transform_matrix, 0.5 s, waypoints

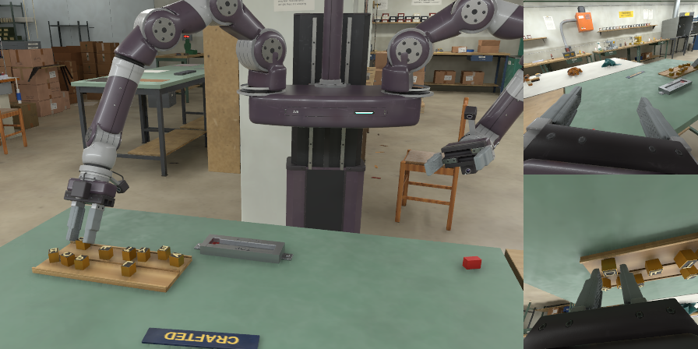R 411 -550 887, 50 -11 -86, 21 98 0, 32. L 304 244 1033, 82 -56 -7, -55 -77 -31, 94. Base. Camera 1263 -89 1312, -95 -8 -31, -8 100 0
right matrix: -0.839 0.208 0.503 0.411 0.178 0.978 -0.107 -0.550 -0.514 0.000 -0.858 0.887; gripper: 0.032
left matrix: -0.122 -0.555 0.823 0.304 -0.297 -0.771 -0.564 0.244 0.947 -0.313 -0.070 1.033; gripper: 0.094
base: 0.000 0.000 0.000

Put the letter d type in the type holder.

right matrix: -0.837 0.200 0.510 0.410 0.172 0.980 -0.102 -0.550 -0.520 0.003 -0.854 0.888; gripper: 0.000
left matrix: -0.123 -0.554 0.823 0.304 -0.296 -0.771 -0.564 0.244 0.947 -0.313 -0.070 1.033
base: 0.000 0.000 0.001
